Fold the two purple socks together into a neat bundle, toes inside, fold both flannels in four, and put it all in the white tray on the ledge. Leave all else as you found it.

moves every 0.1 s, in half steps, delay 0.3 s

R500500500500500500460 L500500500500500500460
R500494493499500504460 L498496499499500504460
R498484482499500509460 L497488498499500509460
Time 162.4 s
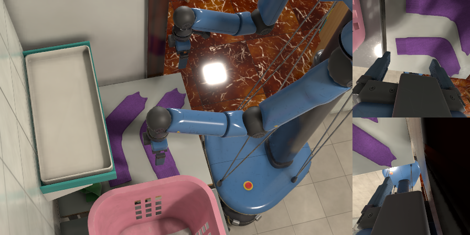C563 R525880506500600500479500598094e599846524 L505874407500600500479500598094e583833416

R495470465496500517500 L495480497496500517500
R492458448494500525500 L491472496494500525460
R494450439494500530460 L489468495494500530466
R492446438493500531470 L489466495493500531500
R492454445493500527500 L491470496495500528500
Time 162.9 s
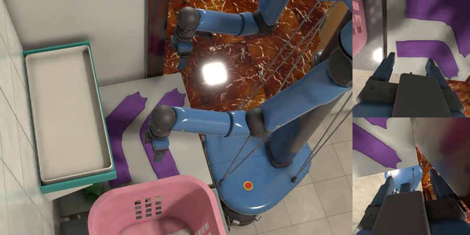C563 R524874499488599498479500598070e601846525 L504870406488599497479500598060e587836416

R493468461496500519500 L492478497496500519500
R495484479498500510500 L494488498498500510500
R497494493
L500500500
hold
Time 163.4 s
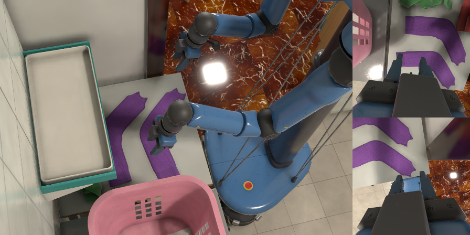C563 R522864486467594493479500598040e603846525 L501864405467594493479500598040e594839417

hold
B503500501
B509501502
B517503504
B524504506
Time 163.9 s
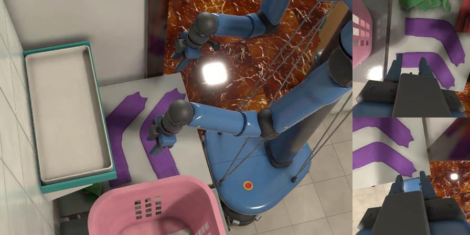C563 R522864486467594493479500598040e603846525 L501864405467594493479500598040e594839417

B528505507
B529505506
B526504506
B519503505
R508496503 B511502503
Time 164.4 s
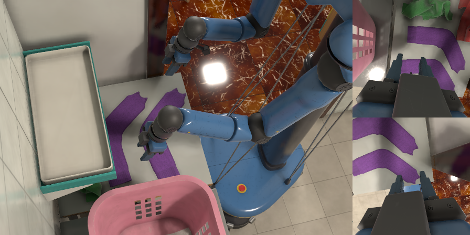C563 R509864479467594492477500597040e590846519 L490864397467594492477500597040e583839411

L509492504
hold
hold
hold
hold
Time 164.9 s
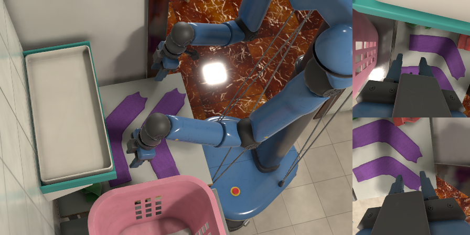C563 R504864475467594492476500597040e584846516 L486864394467594492476500597040e578839409

hold
hold
hold
hold
hold
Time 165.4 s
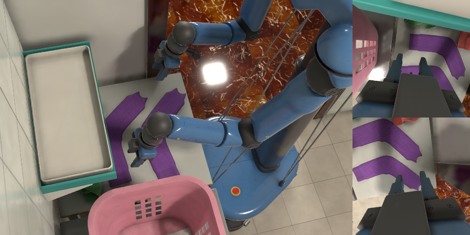C563 R504864475467594492476500597040e584846517 L486864394467594492476500597040e579839409

R500506500e500506500 L500506500e500506500
R498520499e500520500 L498520499e500520500
R500534500e500534500 L500534500e500534500
R500546500e503542502 L500546500e503542500
R500550500e503542502 L500552500e504544501
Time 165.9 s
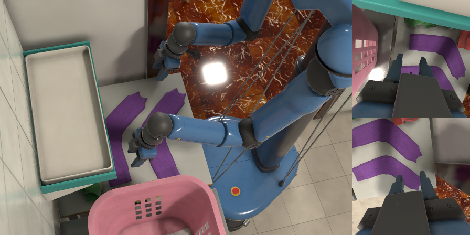C563 R505866476467594492476500597040e584848517 L486866394467594492476500597040e579841409

R500548500e503542502 L500548500e503542500
R500540500e500540500 L502540501e500540500
R500538500e500540500 L502538501e500540500
R500538500e500540500 L500538500e500540500
R500538500e500540500 L500538500e498540499
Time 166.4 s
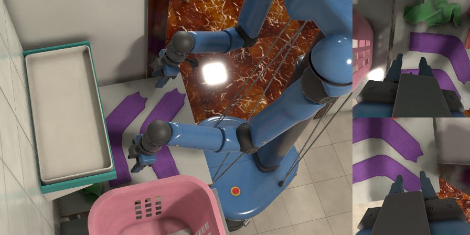C563 R504878476467594492476500597040e585857517 L486877394467594492476500597040e579850409

R500536500e498540499 L500536500e498540499
R500528500e495540497 L500528500e496538499
R500514500e495528497 L500514500e496526499
hold
R502500501
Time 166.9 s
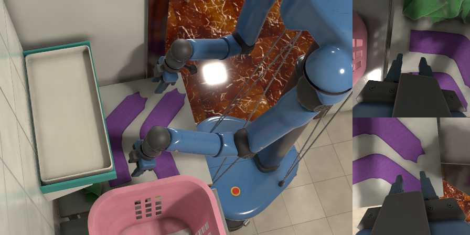C563 R504889476467594492476500597040e585870517 L486889394467594492476500597040e579863409

hold
hold
R496506499500506497500 L498506499
R491510499499512494500 L494510498
R484516499499520492500 L488516499501498498500
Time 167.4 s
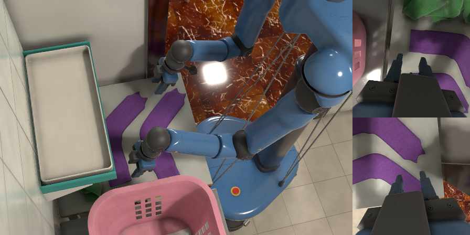C563 R505889476467594492476500597040e584871517 L486889394467594492476500597040e579864409

R478522500497526490500 L486522500504498498500
R474526499498530489500 L486524500504498498500
R474526499498532489500 L484524499
R475526497496532488500 L484524499501498498500
R477526498496530488500 L484524499501498498500
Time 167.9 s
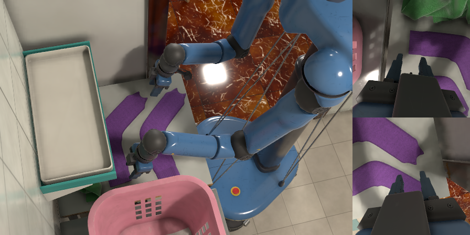C563 R500894475474596496496503600040e578871513 L483894394468595493475499597040e577864408

R477524498496530488500 L486524500504498498500
R477524498496532488500 L484524499504498498500
R475526497498532489500 L484526499
R475526497498532489500 L484526499501498498500
R475524497496532488500 L486524500503496500500
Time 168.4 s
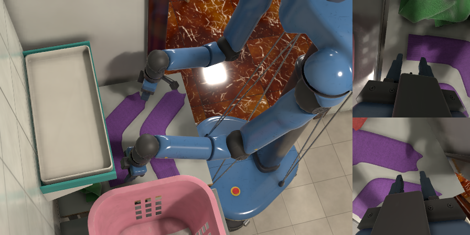C563 R493901475485599500527504596040e569869509 L479901393470595495473497596040e573862408

R475524497496530488500 L484524499503496500500
R477526498498528489500 L486526500
R481528496498524489500 L487526501501498498500
R488530496497516493500 L493528500
R493530500500510497500 L496530499
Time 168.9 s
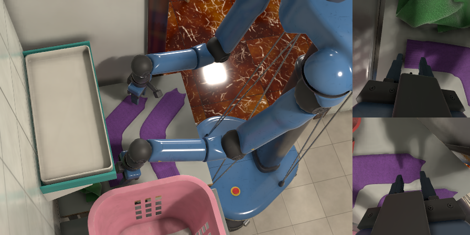C563 R486909474497600501554501584040e559866506 L474908393472596496470496595040e570860407

R499522502 L500524500
R500514500 L500514500502500501500
L502508501
hold
R500506500
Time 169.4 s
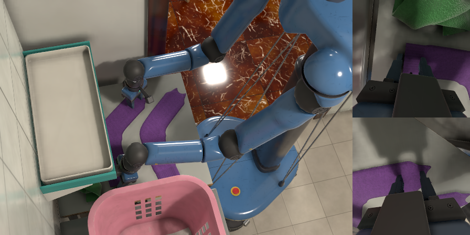C563 R484915474500600500561500579040e557865505 L473914393472596496470495595040e568859407

hold
R500506500500500500490 L502504501501500498460
R500506497500500500490 L500504503
R498504496500500500490 L499504504
R495504494500498500490 L496504509
R492504490501498498490 L496504509
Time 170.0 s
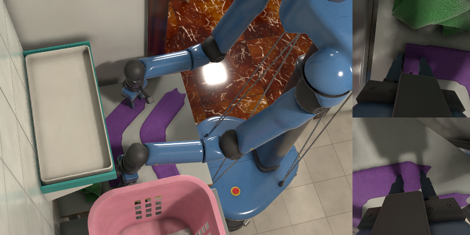C563 R484915473500600500561500579036e557865505 L473915393472596496470495595031e568859407

R489504488501500498490 L496506509
R489506488500500500490 L495506511
R492504490500500500490 L496506512
R496504492500500500491
R498506496500500500495 L498506506
